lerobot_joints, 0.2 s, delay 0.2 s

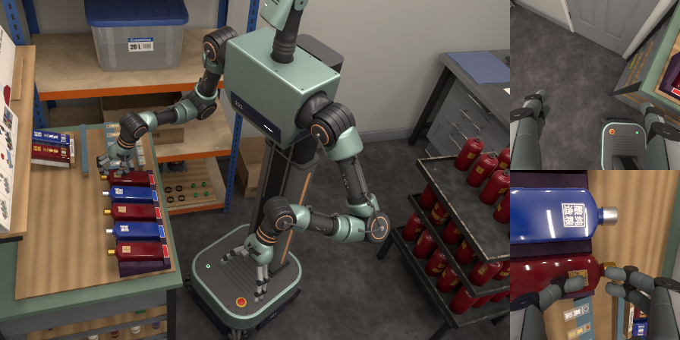R joints -7 18 115 6 -88 32, 453 -342 97, 35 -17 -92, 83 -40 38, 25, tips 0 -22 130, 12 20 131, -12 21 131. L joints -10 41 137 32 -92 119, 421 310 212, 43 0 -90, 0 -100 0, 126, tips 0 75 145, 12 -74 147, -12 -74 147. Torso joints 785. Base. Camera 961 738 1331, -54 -45 -71, -73 67 13
{"right_j1.pos": -7.1, "right_j2.pos": 18.0, "right_j3.pos": 115.3, "right_j4.pos": 6.5, "right_j5.pos": -87.9, "right_j6.pos": 32.1, "right_grip.pos": 20, "right_thumb_x.pos": 0.0, "right_thumb_y.pos": -21.7, "right_thumb_z.pos": 129.9, "right_index_x.pos": 11.5, "right_index_y.pos": 20.0, "right_index_z.pos": 130.6, "right_middle_x.pos": -11.5, "right_middle_y.pos": 20.5, "right_middle_z.pos": 130.8, "left_j1.pos": -10.3, "left_j2.pos": 40.8, "left_j3.pos": 136.8, "left_j4.pos": 31.9, "left_j5.pos": -92.4, "left_j6.pos": 118.6, "left_grip.pos": 100, "left_thumb_x.pos": 0.0, "left_thumb_y.pos": 75.1, "left_thumb_z.pos": 145.4, "left_index_x.pos": 11.5, "left_index_y.pos": -74.1, "left_index_z.pos": 146.5, "left_middle_x.pos": -11.5, "left_middle_y.pos": -74.1, "left_middle_z.pos": 146.5, "t1.pos": 785.4, "forward.pos": 0.0, "left.pos": 0.0, "turn_left.pos": 0.0}

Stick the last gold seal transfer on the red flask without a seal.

{"right_j1.pos": -7.1, "right_j2.pos": 17.6, "right_j3.pos": 113.5, "right_j4.pos": 5.9, "right_j5.pos": -85.9, "right_j6.pos": 31.8, "right_grip.pos": 20, "right_thumb_x.pos": 0.0, "right_thumb_y.pos": -21.6, "right_thumb_z.pos": 130.0, "right_index_x.pos": 11.5, "right_index_y.pos": 20.2, "right_index_z.pos": 130.5, "right_middle_x.pos": -11.5, "right_middle_y.pos": 20.4, "right_middle_z.pos": 130.9, "left_j1.pos": -10.0, "left_j2.pos": 40.1, "left_j3.pos": 136.6, "left_j4.pos": 31.6, "left_j5.pos": -92.9, "left_j6.pos": 118.1, "left_grip.pos": 100, "left_thumb_x.pos": 0.0, "left_thumb_y.pos": 75.2, "left_thumb_z.pos": 145.4, "left_index_x.pos": 11.5, "left_index_y.pos": -74.1, "left_index_z.pos": 146.5, "left_middle_x.pos": -11.5, "left_middle_y.pos": -74.1, "left_middle_z.pos": 146.5, "t1.pos": 785.3, "forward.pos": 0.0, "left.pos": -0.1, "turn_left.pos": 0.0}
